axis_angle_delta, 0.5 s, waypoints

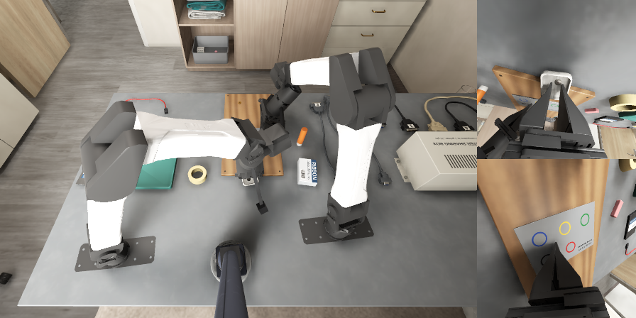R 389 -139 26, -1 50 -87, 0 87 50, 0. L 237 -78 26, 45 -4 -89, 1 100 -4, 17. Camera -90 -8 632, 54 -6 -84, -11 -99 0

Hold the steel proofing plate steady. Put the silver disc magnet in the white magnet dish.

right position: -0.2 0.0 0.5; rotation: -0.14 0.99 -0.08 1.0
left position: -0.4 1.1 2.0; rotation: 0.87 0.31 0.39 0.1; gripper: 4.7
